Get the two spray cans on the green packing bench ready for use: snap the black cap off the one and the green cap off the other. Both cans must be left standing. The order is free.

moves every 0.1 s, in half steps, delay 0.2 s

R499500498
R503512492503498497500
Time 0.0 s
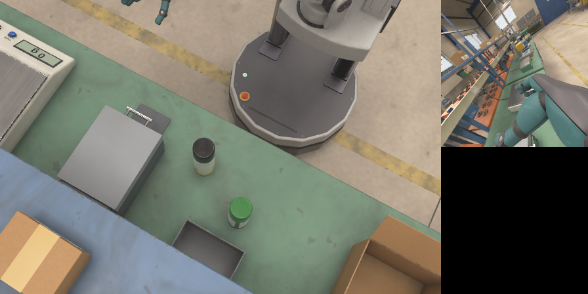C573 R457760422445531422422513561093t515490622i521603619m504605623r487605619l472601598e524761453

R511530480507492496500
R521548469510488494500
R530564458515484490500
R534574450518480490500
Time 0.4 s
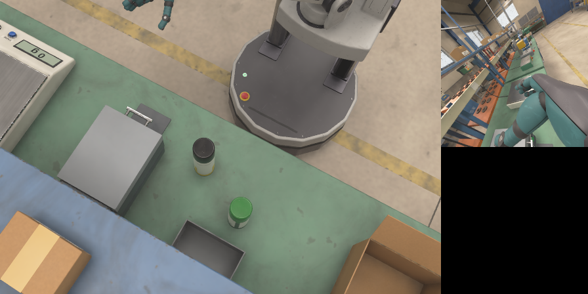C573 R460766418450536421419512557093t515490622i521603619m504605623r487605619l472601598e525765452

R534576450519480489500
R534578450518480487500
R535576452518480487500
R535576452519478489500
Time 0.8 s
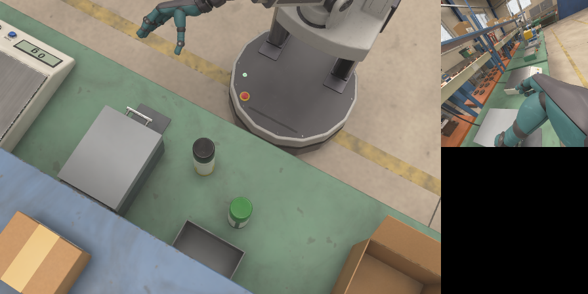C573 R469783408464550421412512547093t515490622i521603619m504605623r487605619l472601598e528773447

R534576450519478489500
R532576451518480487500
R533574453516480488500
R533576453518480490500
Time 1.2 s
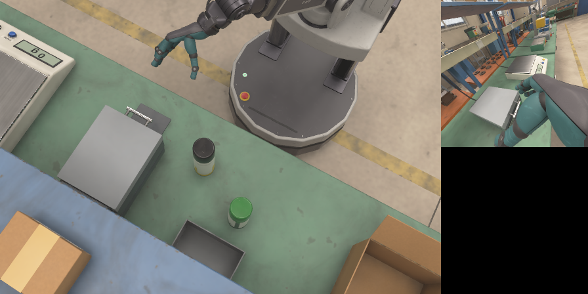C573 R478802396483564425407514533093t515490622i521603619m504605623r487605619l472601598e530782440

R534576450519480489500
R534576450519480489500
R534576450518480487500
R534576450518480487500
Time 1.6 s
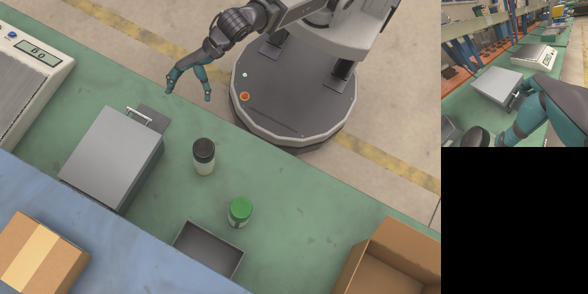C573 R485817387497573432404517522093t515490622i521603619m504605623r487605619l472601598e531790432

R534574450518480490500
R530564458516484491500
R519544473510488494500
R508526485506494495500
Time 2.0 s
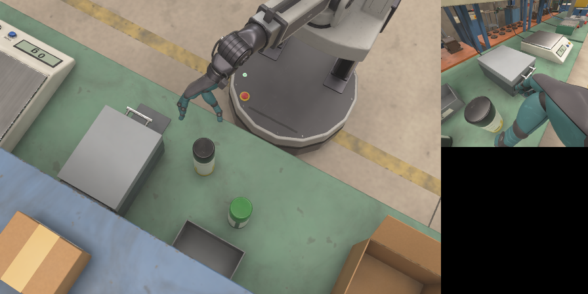C573 R494835376513582444403523511093t515490622i521603619m504605623r487605619l472602598e531798422

R502510493
hold
hold
hold
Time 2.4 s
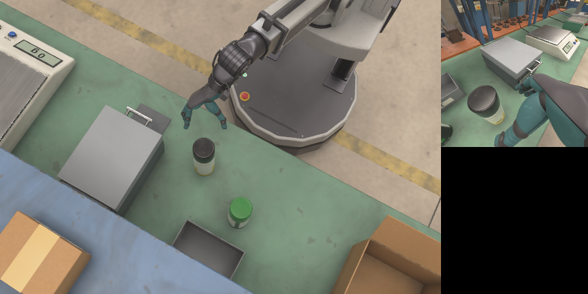C573 R495837375515582445404525510093t515490622i521603619m504605623r487605619l472602598e531800420

hold
hold
R496500498
hold
hold
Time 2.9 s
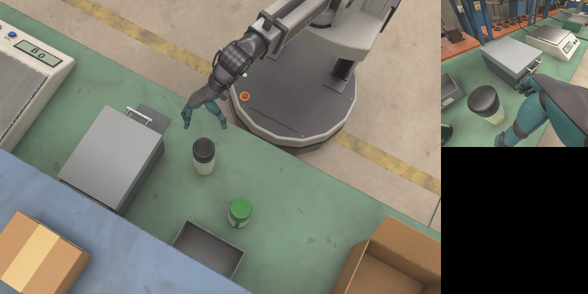C573 R495837375515582445404525510093t515490622i521603619m504605623r487605619l472602598e531800420

R499502496
R499510480t500504500i500497501m500496500r500496500l500498501
R497522460t500505500i500496501m500495500r500495500l500497502
R496532440i500496501m500495500
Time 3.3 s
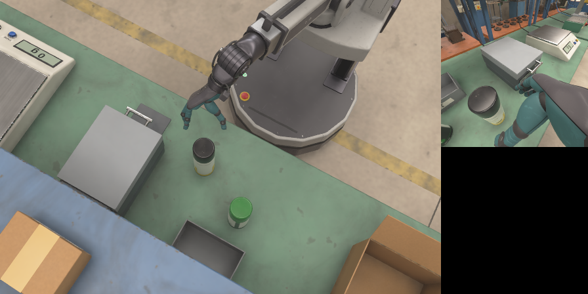C573 R495838373515582445404525510093t515491622i521603619m504604623r487605620l472601599e530800418

R495538430t500504501i500499500m500499500r500498500l500498501
R499532440t501520501i500492502m500495500r500499500
R497522460t500501500i500502500m500499500
R497510481t500497499i500499500
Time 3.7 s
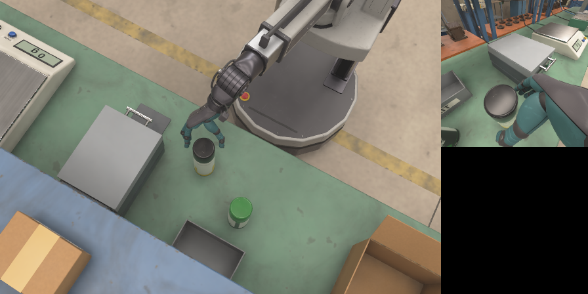C573 R494845360516582446404525510084t515500623i521598620m504600623r488600620l472598600e529806406

Ri500502500m500501500r500499500
R500500500t500495499r500500499
Rr500500499
Rt500501500i500501500m500498500r500499500l500502499
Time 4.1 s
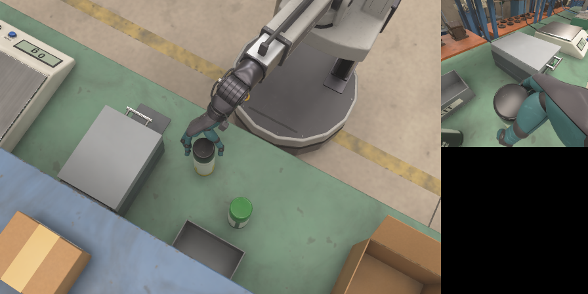C573 R494846358515582445404525510087t515497622i521598621m504599623r488599619l472598600e529807404

Rt500505500i500498500m500495500r500495500l501500500
R500500500i500496501r500493501l501500500
Rt500505500i500497501m500495500r500494500l500499501
Rt500504500i500499500m500495500r500494500l500499501
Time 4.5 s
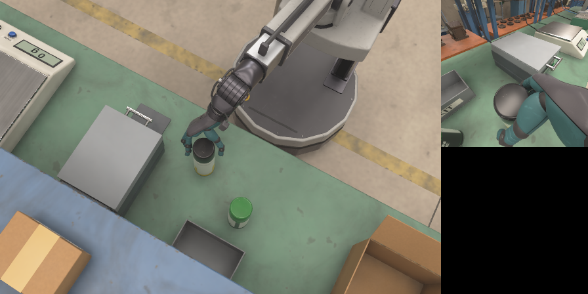C573 R495846358515582445404525510079t515500622i521595621m504594623r488594619l472598600e529807404

Rt500504500i500498500m500495500r500495500l500498501
Rt500504500i500496501m500495500r500495500l500497502
Rt500503500i500497501m500501500r500495500
Rt500503500i500497501m500501500r500495500l500497501
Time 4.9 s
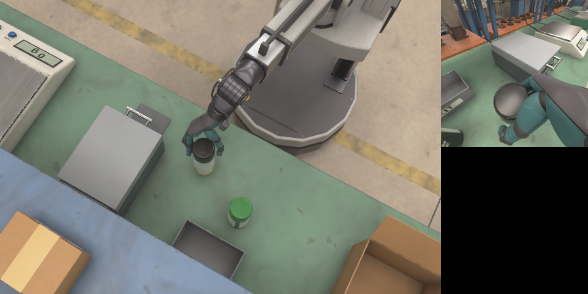C573 R494846358515582445404525510071t515505622i521592622m504590623r488588619l472596602e529807404

Ri500496501r500495500l500497502
Rt500503500i500495501r500495500
Ri500495500r500499500l500499500
Rt500503500i500501500r500501500l500498501
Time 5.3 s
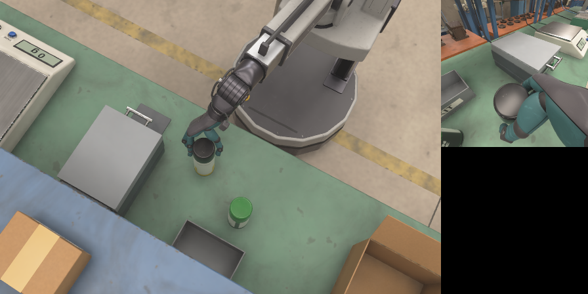C573 R494846358515582445404525510067t515508622i521588623m504592623r488583619l472592603e529807404

Rt501516499i500492501m500495500r500502500l500495502
Rt502534493i499481500m500489499r500499500l500494502
R500502500499498496500t504546485i499470498m500484498r500494500
R502504499499498493500r500492500
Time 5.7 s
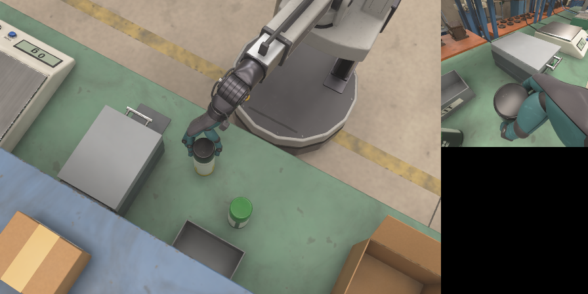C573 R495846358516582445404525509062t515512622i521587623m504590623r487584619l472587605e529807404

R503504500501500492500t505545484i499470497m500483498r501491499l500498501
R504506499499500490500r501491499l500498501
R503508497498500491500t506545483i498470497m500482498r501491499l500498501
R503508497499500493500t506546482m500484498r500492500l500497501
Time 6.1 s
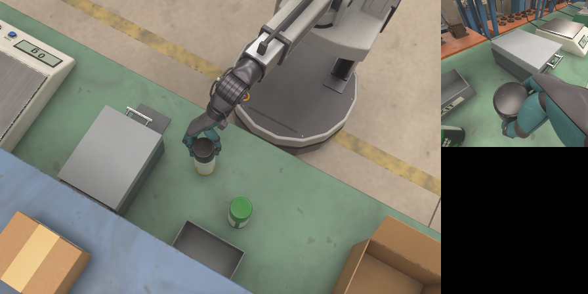C573 R495846358519581445405529509058t514513622i522585623m504588623r487581619l472585606e528806405

R505508496501500492500t507547481r500494500
R505510496499500490500
R505510496499500490500
hold
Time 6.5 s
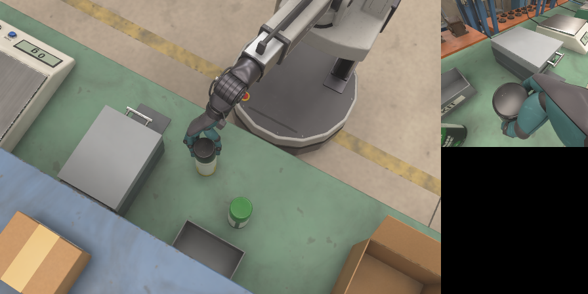C573 R495846358522580445405531509059t514512623i523585623m505588623r487580619l472582606e527806405

hold
R505508496499500493500t505538489i498478498m500488499r501496500
R505504496t502513498i499492500m500496500r500499500
R502502496t500499500i500501500m500501500r500501500
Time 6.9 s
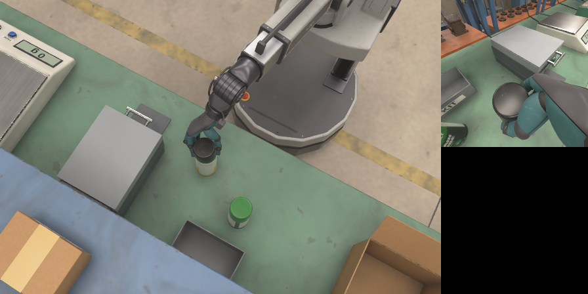C573 R496846358523580445406533509060t514512623i523585623m505588622r487581620l472582606e527806405

R502498496500500494500l500501500
R500492494507500505500l500502500
R501486492512498516500t500501500i499500500m500501500r500501500
R499484490514496522500t500498500i500502500m500503500r500503500l500503499
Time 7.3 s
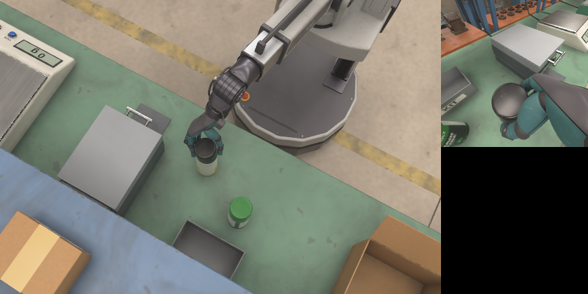C573 R496845357520583448405529510065t514509623i523588623m505590623r487582619l472583606e527804404

R498486491515496524500t501493499i500506499m500506500r500509500l500507498
R498486491517498523500t501489499i499510498m500508500r500513500l500510496
R498488494515498521500t501490499i499509498m499509500l500510496
R499492496509498513500i499505499m499505500r501507500
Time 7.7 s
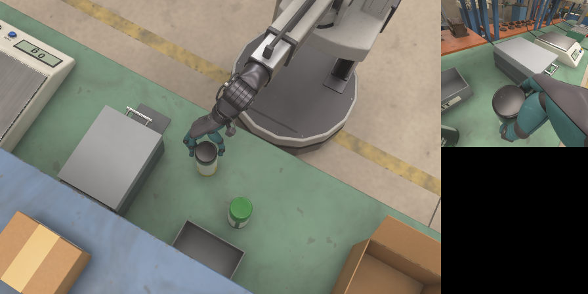C573 R496842356508590457401513510076t515503622i523594622m505595623r487590620l472590604e533802398

Rt500498500i499500500
Rm500499500
Rm500498500
Rt500502500i500499500m500497500r500499500l500499501
Rt500505500i500496501m500495500r500495500l500496502
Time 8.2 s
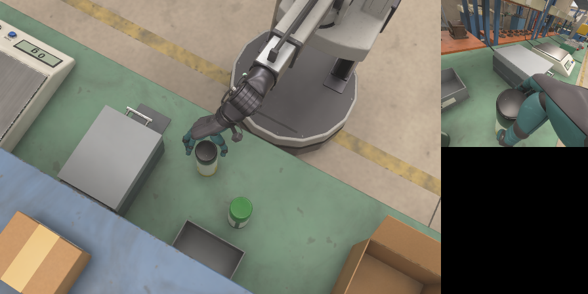C573 R495841356503592461401507509086t515497622i521597621m504600623r488597620l472596602e535802396

Rt500508500i500493501m500492500r500492500l500493503
Rt500511500i500492502m500490500r500490500l500491503
Rt500511500i500491501m500489500r500489500l501491503
Rt500509500i500491501m500489500r500496500l500497501
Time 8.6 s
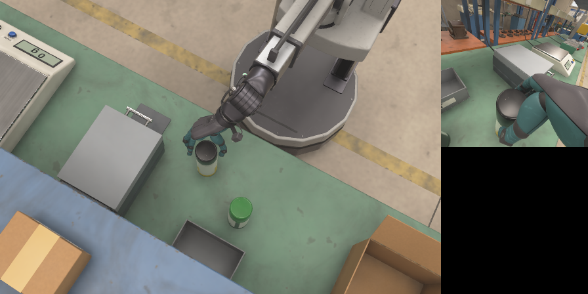C573 R496841356503592461401507509071t515505622i521591622m504591623r488590620l472589604e535802396

Rt500498500i500499500m500495500r500496500l500499500
Rt500497500i500499500m500501500r500496500l500497501
Rt501517498i500490500m500497499
Rt503536493i499479499m500490499
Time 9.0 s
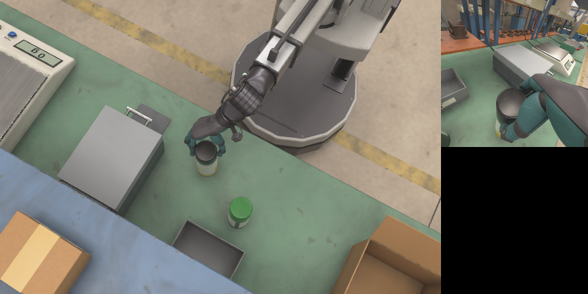C573 R495841356503592461401507509064t515506622i521586623m504585623r488582620l472583606e535802396

Rt504549485i499471497m500484498r500498500l500498500
Rt504546485
R497502500t504548483i499469495m501482496r500496500l500497501
Rl500497501
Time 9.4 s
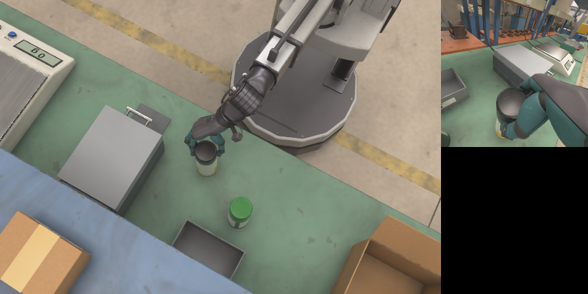C573 R496841356503592461401507509058t515510623i521584623m503583623r488580620l472581606e535802396

Rt504546483
Rt503542486i500474497m501484497
Rt502535490i500478498m501487498
Rt500527494i500483499m501490499
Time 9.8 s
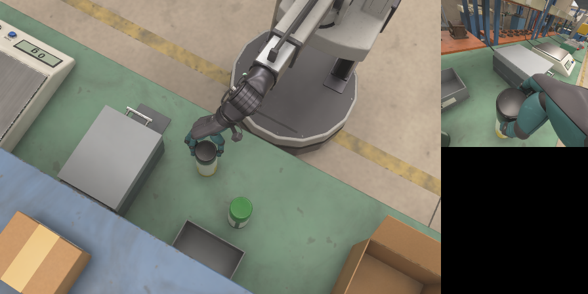C573 R496841356503592461401507509058t516510623i521584623m504583623r488577620l472578607e535802396

Rt500520495i499486499m500492499
R499498498t499516497i499488500m500493499
R499492498t499512497i499490500m500493499
R497478500t498510498i500490500m501493499r500498499
R497464500t499514497i500487500m501491499
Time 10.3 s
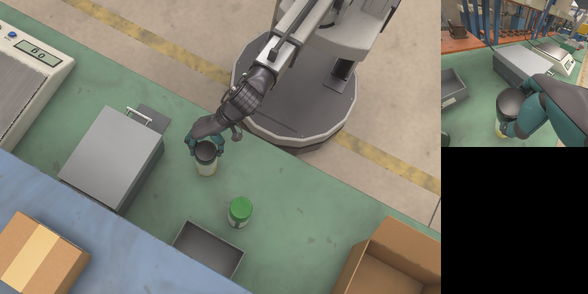C573 R496840356503592461401507509059t516510623i521585623m504584623r488577620l472578607e535801396

R499456498t499522495i500483499m501489498r500497499
R499456498t500526494i499482499m500488498r500498500
R497472500i499482499
hold
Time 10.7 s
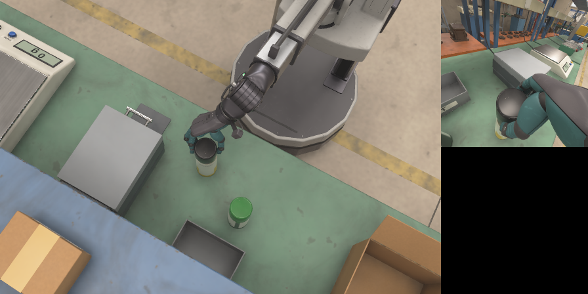C573 R495831356503592461401507509059t515510623i521584623m504584623r488576619l472578607e535794396

Rt501525494i499483499r500498500
R499500498t500524495m501489499
R501500502500502500500
R512500511500508500500
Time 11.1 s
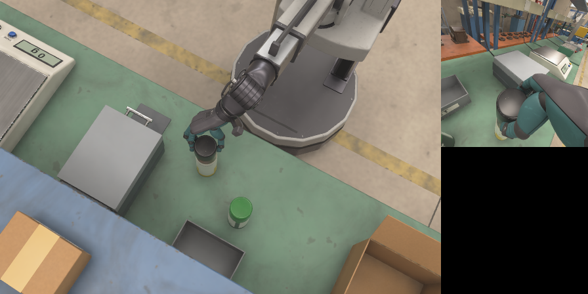C573 R495830356503592461401507509059t515510623i521584623m504583623r488576619l472578607e535793396

R525500520500518500500t500522495i500485499m500490498r500499500
R540500534500528500500t500521496
R549502542500532500500t500520496
R551506541500536500500t500519496i499486500m500491499
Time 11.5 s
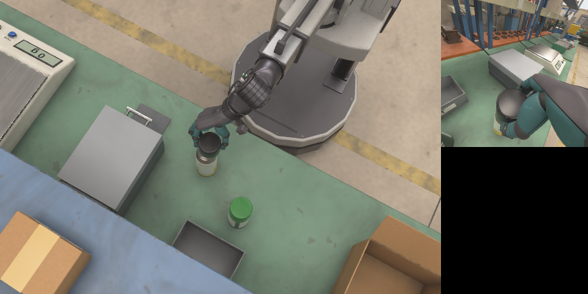C573 R501830361498592460403507522059t515510623i521584623m504583623r487576619l472578607e542793398

R547514536502536499500
R541530533502530499500t500518496
R533550529502522499500t500521496i499485500m501490499
R521576519502514499500t500525494i499482499m501489498
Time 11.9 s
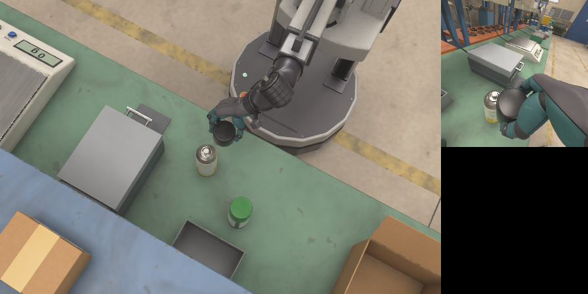C573 R511833369488592462411507545059t515510623i521584623m504584623r487576619l472578607e553796400

R509594508t501528494i500481499m501488498r501498500
R501602502t501531492i500479498m500487498
R498606501
R498604501t501530493i499481499m500488498r500499500
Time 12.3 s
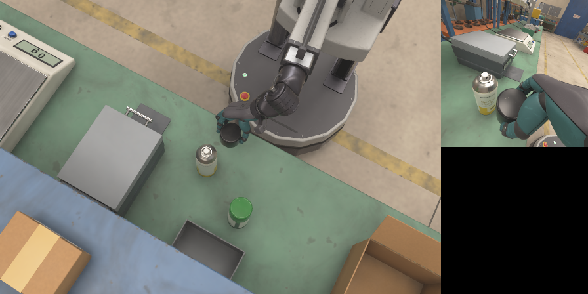C573 R514853372485592463414507551059t515510623i522583623m504583623r488575620l472578607e557812401

R500598500t501528493i499483499m500489498
R500574500t501525494i499484499
R498550501t500522495i499485499m501490498
R498532501t500521495r500499500
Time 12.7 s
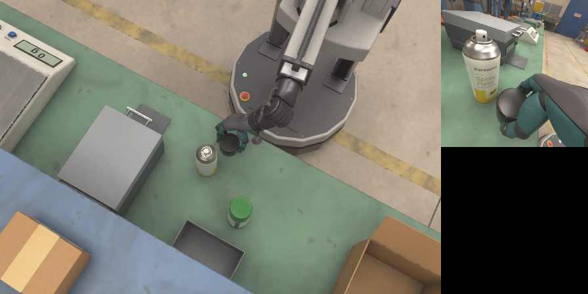C573 R514873372486592463414507551059t515510623i521584623m504583623r488576620l472578607e557829402

R497520500t500520496i499486500m501491499
R497510500t500518496i499487500m500491499
Rt500517497
Rt500521495i499483499m500489498
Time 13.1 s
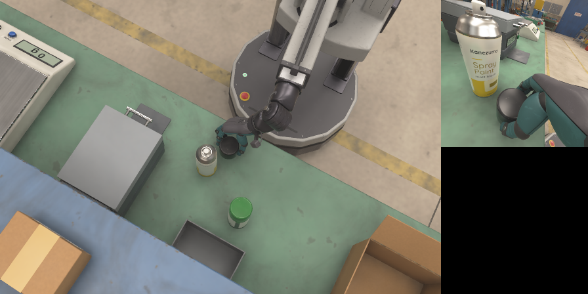C573 R514878372486592463414507551059t515510623i521585623m504584623r488576620l472578607e557833402

Rt500525494i499481499m500488498
Rt500519497i500486500m500491499r500499500
Rt500507499i500496500m500497500r500499500
Rt500499500i500501500m500501500r500501500
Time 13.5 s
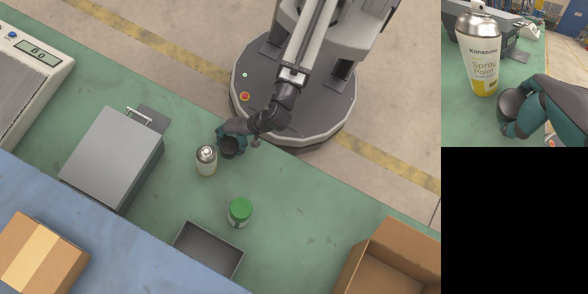C573 R514878372486592463414507551059t515510623i521584623m504584623r488576620l472578607e557833402

R499502498i500501500l500501500
Rt500499500i500501500m500501500r500502500l500502500
Rt500499500i500501500m500501500r500502500
Rt500497500i500502500m500503500r500504500l500504499
Rt500493499i500506499m500506500r500508500l500508498
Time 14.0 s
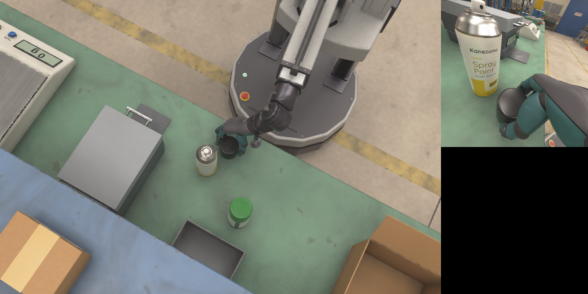C573 R514878372486592463414507551064t515508623i521587623m504586623r488578620l472579607e557833402

Rt500492499i500508499m500509500r500514500l500512497
Rt500492499i500509498m500510500r500514500l500514495
Rt500492500i500509498m500511500r500521498l500509496
Rt500491500i500508498m500511500r500521497l500508496
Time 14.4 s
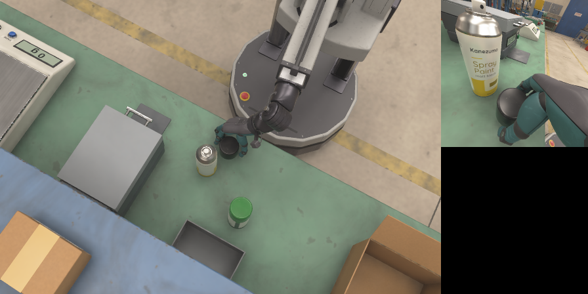C573 R514878372486592463414507551080t515499622i521595621m504594623r488590620l472591604e557833402

Rt500493500i500506498r500512499l500507496
Rr500500501
Rr500497501
hold
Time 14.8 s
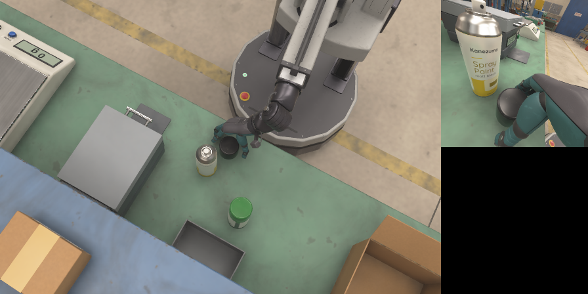C573 R514878372486592463414507551093t515490622i521603619m504605623r488608619l472601599e557833402

R498496501
R500476503
R501452502
R503428500
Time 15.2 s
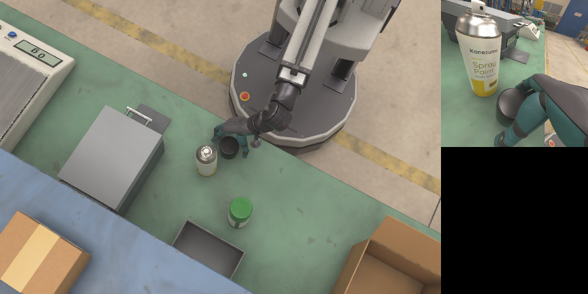C573 R515876372486592463414507551093t515490622i521604619m504605623r488606619l472601598e557831402

R505410496
R505402488497496500500
R504404480496492498500
R505406472495490497500
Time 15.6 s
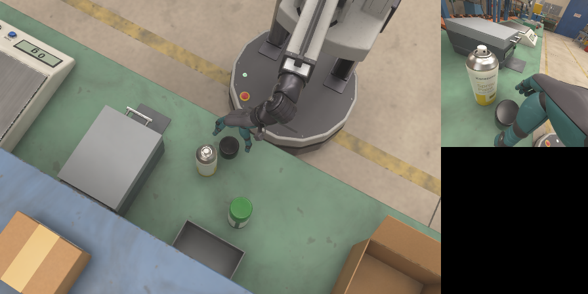C573 R516855371487591462413508549093t515490622i521604619m504605623r488606619l472601598e558816402

R504408462493490495500
R507416449490488495500
R509428437490484495500
R513454420488480495500
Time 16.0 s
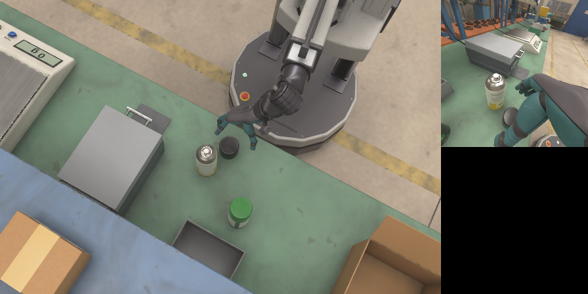C573 R518835362493590456410513541093t515490622i521604619m504605623r488606619l472601598e557799398

R514480409485476492500
R515506408485476492500
R515524410485478492500
R511530433488484495500
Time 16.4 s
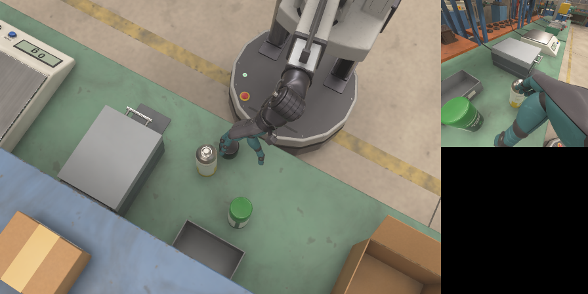C573 R522832342506585448405521524093t515490622i521604619m504605623r488606619l472601598e556794387

R504526459492490497500
R501514483
R499506496497498500500
hold
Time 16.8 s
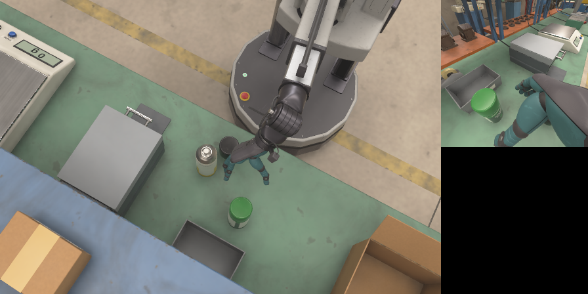C573 R524837334511583445404524517093t515490622i521604619m504605623r488606619l472601598e555798382

hold
R494510487t500502500i500498501m500498500r500497500l500499501
R491522471t500505500i500496502m500495500r500494500l500497502
R491532455
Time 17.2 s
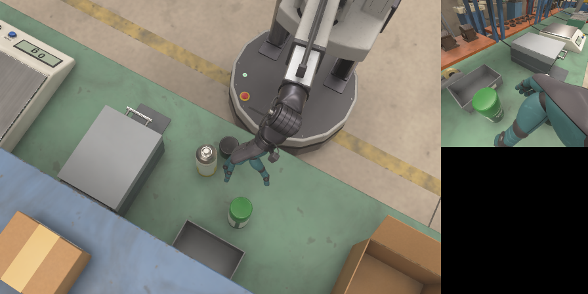C573 R524838332511582444404524516093t515491622i521603619m504604623r488604619l472601599e554799382

R488540447t500504500i500497501r500497500
R487544442t500505501i500497501m501500500l500499501
R487540445t500519501i500490502m500495500
R490530458t500500499i500499500m500498499
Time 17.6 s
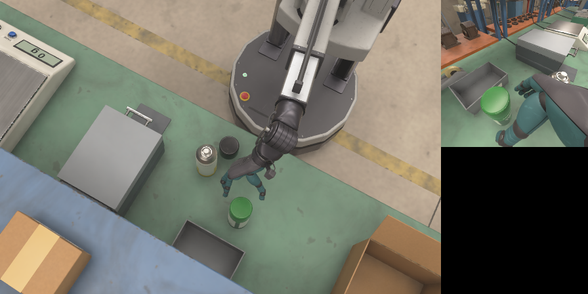C573 R521847320512582444404524516087t515498623i521598621m504601623r488600619l472598600e552806371

R493520474t500508500i500496501m500497500
R497510487t500490499i500505499m500501500
hold
hold
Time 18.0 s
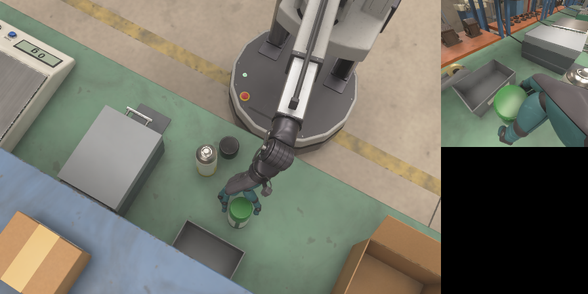C573 R520851315511582444404524516077t515504623i521595622m504598623r488600619l472598600e551810365

hold
R498498501t500501500i500498501m500499500r500497500l500499501
Rt500504500i500495501m500496500r500494500l500496502
Rr500494500
R498500501t500504500i500496501m500496500r500494500l500496502
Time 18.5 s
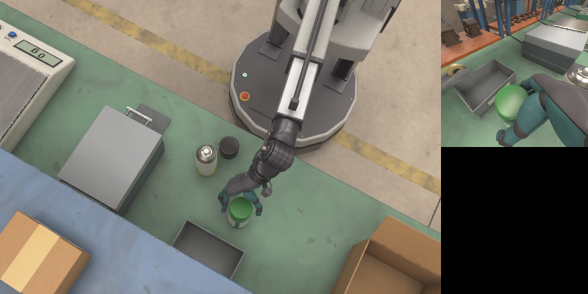C573 R521850315511582444404524516085t515497622i521597621m504598623r488598619l472597601e551810365

Rt500504500i500497501m500496500r500494500l500496502
Rt500504500i500495501m500496500r500494500l500496502
Rt500504500m500496500r500494500l500496502
Rt500503500i500496501m500496500r500494500l500496501
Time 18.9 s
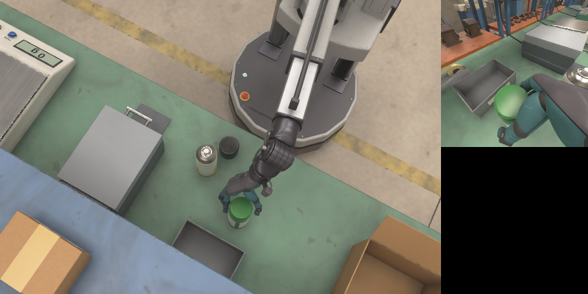C573 R521850315511582444404524516074t515503622i521591622m504592623r488589619l472591603e551810365

Rt500503500i500498500m500496500r500494500l500496501
Rt500503500i500499500m500495500r500495500
Rt500503500i500501500m500501500r500495500l500501500
Rt499500500m500500499r500501500l500501500
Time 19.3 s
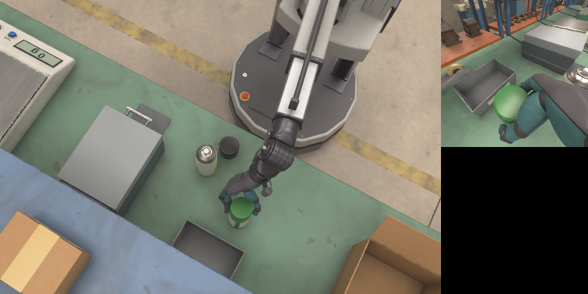C573 R521850315511582444404524516067t515506622i521588623m504589623r488583619l472587605e551810365

Rt500519498i500491501m500495499r500501500l500498501
Rt502537492i499480500m500488499r500500501
R500502500499500496500t504548484i499473498m500484498r500494500
R500504500498500491500t505546485r500492499
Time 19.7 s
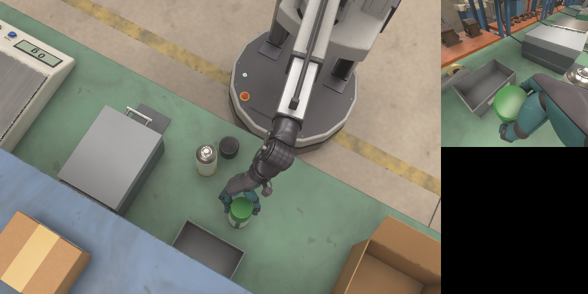C573 R521850315511582444404524516063t515509622i521587623m504588623r488583619l472586605e551810365

R502506499499500490500t505547483i499471497m500482497l501498501
R504506499499500490500r501491499
R504508499499500490500t506544483i499470496m500480497r501491499l500497501
Rt506545482m501482497l500497501
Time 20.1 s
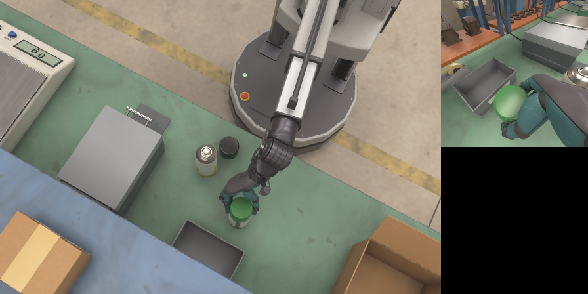C573 R521851315515581444406529516056t514514622i522584623m504586622r487579619l472583606e550809365

R502508499499500493500
R499506498499500493500t505548481i498473496m500486498r500501501
R499506498499500493500r500504501
R500508497499500493500
